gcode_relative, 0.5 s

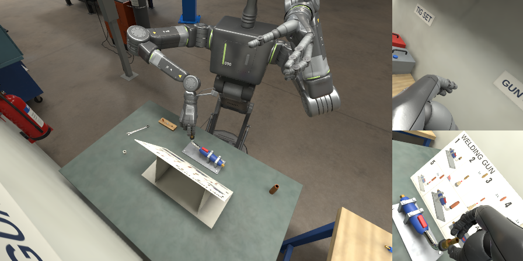R 419 -80 179, 0 0 -100, 96 29 0, 17, tips 15 32 124, 24 63 126, 6 65 126, -10 40 62, -22 40 56. L 489 150 659, 76 -57 -31, -61 -79 -4, 96, tips 15 12 123, 21 -106 124, 4 -106 125, -13 -107 122, -28 -104 102. Base. Camera 916 158 878, -57 -25 -79, -42 91 1

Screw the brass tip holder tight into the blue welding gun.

T1 G91 G1 X-0.1 Y-1.6 Z0.1 A-0.3 B0.0 C37.1 S16.6
T1 M100 (middle) 0.1 -1.0 0.1
T1 M100 (ring) 0.1 -0.4 2.7
T1 M100 (little) 1.1 -0.3 1.9
T2 G91 G1 X-0.1 Y-0.6 Z0.1
